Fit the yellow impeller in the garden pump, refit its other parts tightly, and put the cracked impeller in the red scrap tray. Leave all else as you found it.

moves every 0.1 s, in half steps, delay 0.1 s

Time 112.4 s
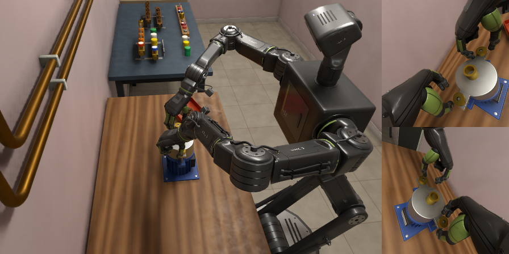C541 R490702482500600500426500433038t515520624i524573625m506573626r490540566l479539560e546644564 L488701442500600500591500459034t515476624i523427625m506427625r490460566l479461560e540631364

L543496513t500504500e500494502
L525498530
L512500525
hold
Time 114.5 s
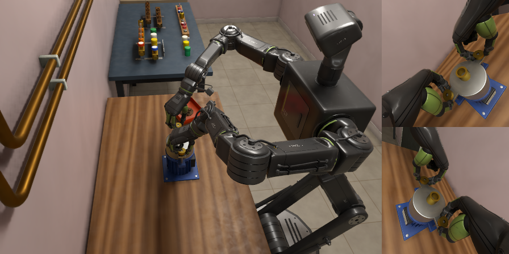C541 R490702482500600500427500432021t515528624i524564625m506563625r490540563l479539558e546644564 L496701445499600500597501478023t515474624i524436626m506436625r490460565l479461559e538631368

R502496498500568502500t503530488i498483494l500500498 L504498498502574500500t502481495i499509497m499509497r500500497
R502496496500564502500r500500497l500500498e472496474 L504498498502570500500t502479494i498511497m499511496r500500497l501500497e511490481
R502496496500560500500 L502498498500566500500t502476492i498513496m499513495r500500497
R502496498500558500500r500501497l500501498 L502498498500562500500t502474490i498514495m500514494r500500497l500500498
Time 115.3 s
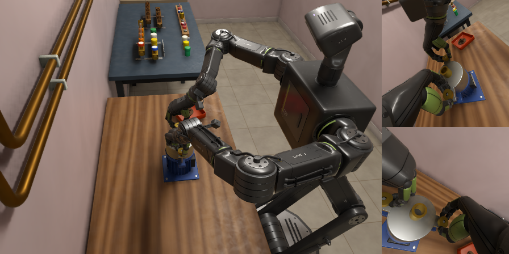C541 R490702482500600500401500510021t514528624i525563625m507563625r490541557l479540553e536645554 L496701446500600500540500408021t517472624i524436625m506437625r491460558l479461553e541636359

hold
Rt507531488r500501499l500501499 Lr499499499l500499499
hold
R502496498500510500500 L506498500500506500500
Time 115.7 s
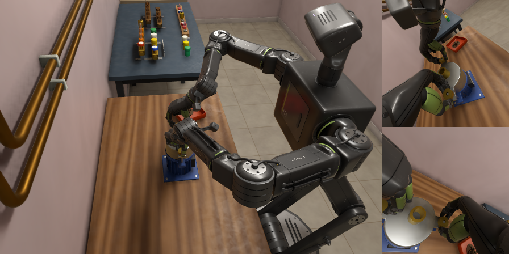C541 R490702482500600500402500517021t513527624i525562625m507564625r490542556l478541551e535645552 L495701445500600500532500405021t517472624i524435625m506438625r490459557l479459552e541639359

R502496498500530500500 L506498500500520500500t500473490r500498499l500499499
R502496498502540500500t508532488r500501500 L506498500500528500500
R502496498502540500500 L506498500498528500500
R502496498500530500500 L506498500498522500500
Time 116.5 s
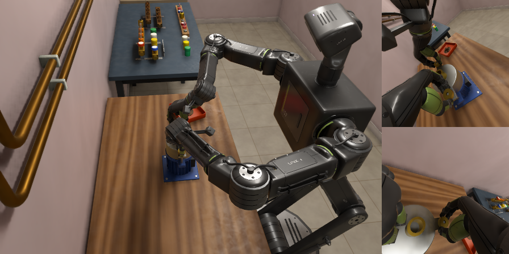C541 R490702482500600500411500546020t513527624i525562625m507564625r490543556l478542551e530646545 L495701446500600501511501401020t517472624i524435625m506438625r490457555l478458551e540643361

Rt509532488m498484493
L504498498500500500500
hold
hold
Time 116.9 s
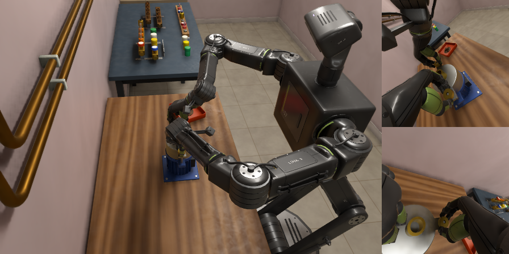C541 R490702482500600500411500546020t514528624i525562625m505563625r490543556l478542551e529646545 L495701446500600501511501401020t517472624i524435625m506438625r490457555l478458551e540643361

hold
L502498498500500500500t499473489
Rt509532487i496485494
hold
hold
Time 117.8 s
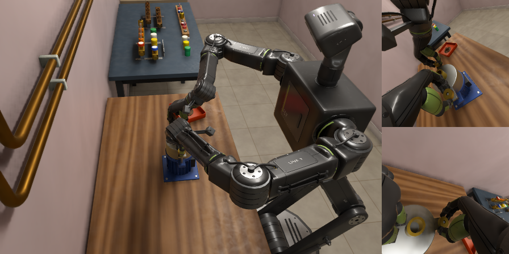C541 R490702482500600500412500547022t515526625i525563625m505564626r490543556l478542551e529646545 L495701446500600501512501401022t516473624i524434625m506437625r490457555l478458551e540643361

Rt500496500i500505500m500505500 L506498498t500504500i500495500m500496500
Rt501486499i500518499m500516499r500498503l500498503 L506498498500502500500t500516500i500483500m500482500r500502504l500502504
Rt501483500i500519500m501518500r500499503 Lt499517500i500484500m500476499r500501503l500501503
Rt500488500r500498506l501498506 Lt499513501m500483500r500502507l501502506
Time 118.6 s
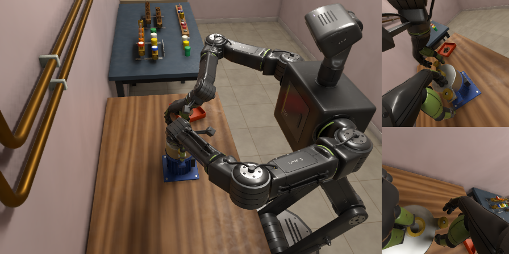C541 R490702482500600500412500547061t515508624i524584625m506584625r490541562l479540556e529646545 L496701445500600500510500401060t515491624i524416625m506416625r490459562l478460557e540643361

Rr500500502 Lr500500502
Rr500500502l500500502 Lr500500502l501500501
R502492500r500500502 L502492500
R504466502 L504466496r500500502
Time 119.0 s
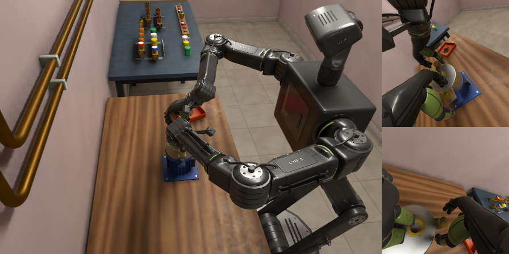C541 R490702482500600500412500547060t515509624i524584625m506584625r490541564l478540559e529646545 L496701445500600500510500401060t515491624i524416625m506416625r490459565l479460558e540643361

R505442508498498502500r500499501l501499500 L505442492500498500500l500501501
R507446517488492503500 L511446483506486500500
R508462525476484504500 L514462477514474499500
R511472531470480504500 L516474471516468499500e534484445
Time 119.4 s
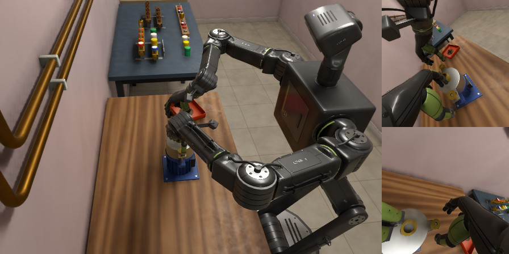C541 R491692485499600494410502543060t515509624i524584625m506584625r490540566l479539559e532642549 L497691443500600503517503402060t515491624i524416625m506415625r490460566l479461560e541639358

R511478537468480505500 L519478466516466497500e538482445
R509480539468480505500 L519478466516466497500e540480449
R509480537470480506500 L519478464516466497500
R509480535470480506500 L519478464516468499500
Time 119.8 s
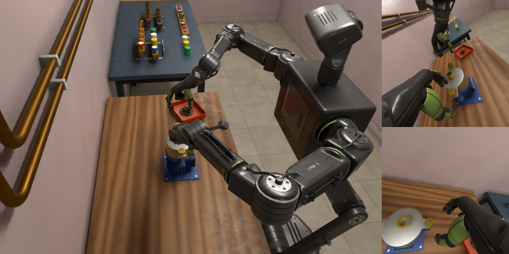C541 R493688492498596470404507528060t515509624i524584625m506584625r490540566l479539559e550644567 L501687437499599515542514410060t515491624i524416625m506415625r490459566l479461560e550635346

R509478535468478505500 L519478464516468499500
R509480535468478505500 L519480466516466497500
R509480535470482504500 L520480468516468497500
R506482530476484504500 L518482472514474497500
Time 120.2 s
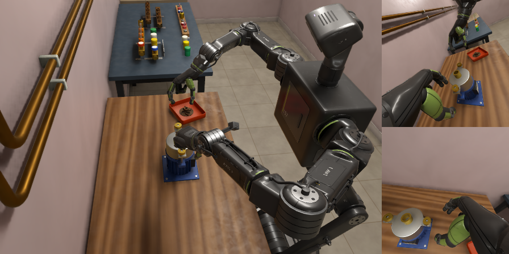C541 R494683499501586449401507510060t515509624i524584625m506584625r490540566l479539559e569645577 L504682430495596527563524426060t515491624i524416625m506415625r490459566l479461560e560631336

R504486522480488506500 L512484479510480497500
R503492512488492503500 L507492487506488500500
hold
R502498498500500500500
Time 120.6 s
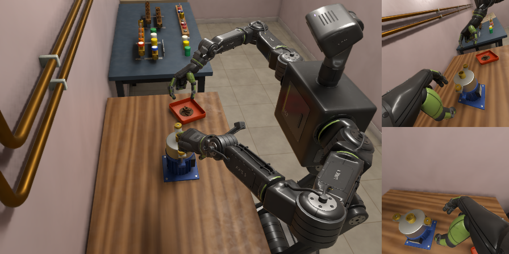C541 R495681503503580439400505502060t515509624i524584625m506584625r490540566l479539559e578645580 L506680426492594532572528436060t515491624i524416625m506415625r490459566l479461560e566630331

hold
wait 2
L504498498500500500500
hold
R504498500 L502498498
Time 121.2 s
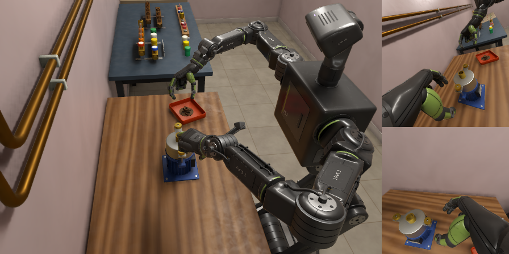C541 R495681503503580440400505502060t515509624i524584625m506584625r490540566l479539559e578645580 L506680426493594532572527436060t515491624i524416625m506415625r490459566l479461560e566630331

hold
hold
hold
hold
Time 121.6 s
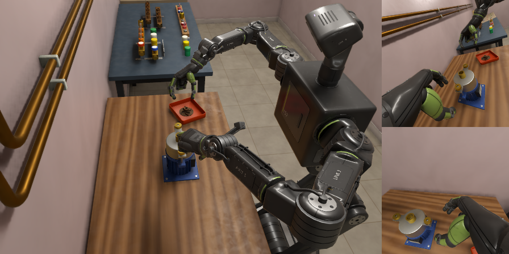C541 R495681504503580440400505502060t515509624i524584625m506584625r490540566l479539559e578645580 L506680426493594532572527436060t515491624i524416625m506415625r490459566l479461560e566630331

hold
hold
hold
hold
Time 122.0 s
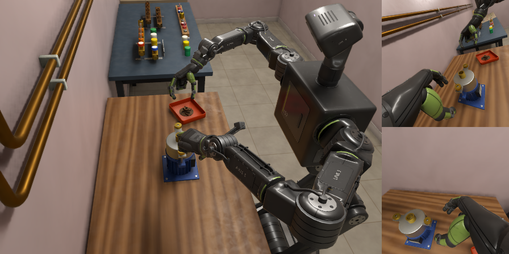C541 R495681503503580440400505502060t515509624i524584625m506584625r490540566l479539559e578645580 L506680426493594532572527436060t515491624i524416625m506415625r490459566l479461560e566630331

hold
hold
hold
hold
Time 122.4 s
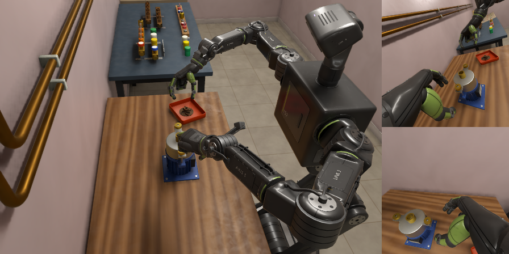C541 R495681503503580440400505502060t515509624i524584625m506584625r490540566l479539559e578645580 L506680426493594532572527436060t515491624i524416625m506415625r490459566l479461560e566630331

done
